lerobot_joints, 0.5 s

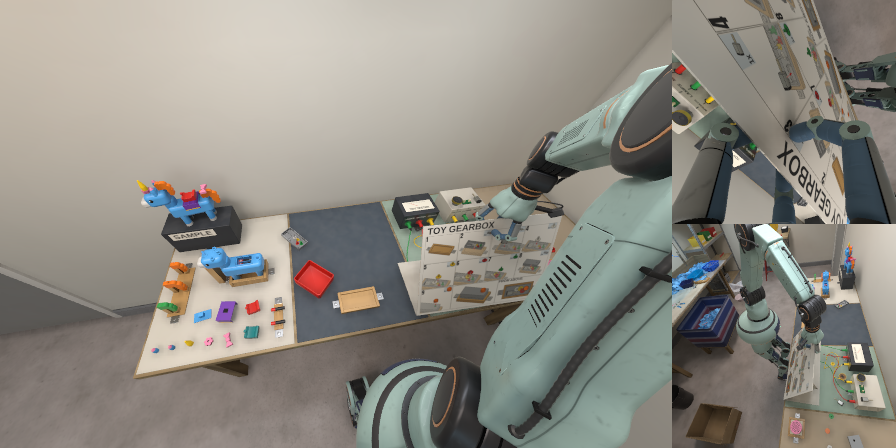R joints 42 19 106 5 50 -163, 344 -310 234, 1 0 -100, -46 89 0, 3, tips 0 -8 134, 13 7 130, -5 2 134. Torso joints 305. Base. Camera 43 196 748, 61 -11 -78, -18 -98 0
{"j1.pos": 42.2, "j2.pos": 19.4, "j3.pos": 106.3, "j4.pos": 5.4, "j5.pos": 50.0, "j6.pos": -162.6, "grip.pos": 2, "thumb_x.pos": 0.0, "thumb_y.pos": -8.1, "thumb_z.pos": 133.6, "index_x.pos": 13.3, "index_y.pos": 7.5, "index_z.pos": 129.9, "middle_x.pos": -4.5, "middle_y.pos": 2.4, "middle_z.pos": 134.5, "t1.pos": 305.1, "forward.pos": 0.0, "left.pos": 0.0, "turn_left.pos": 0.0}

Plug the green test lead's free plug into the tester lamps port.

{"j1.pos": 42.3, "j2.pos": 19.2, "j3.pos": 107.0, "j4.pos": 5.6, "j5.pos": 49.5, "j6.pos": -162.6, "grip.pos": 28, "thumb_x.pos": 0.0, "thumb_y.pos": -26.9, "thumb_z.pos": 133.8, "index_x.pos": 23.3, "index_y.pos": 13.5, "index_z.pos": 132.5, "middle_x.pos": -23.6, "middle_y.pos": 13.6, "middle_z.pos": 132.4, "t1.pos": 305.0, "forward.pos": -0.1, "left.pos": 0.0, "turn_left.pos": 0.0}
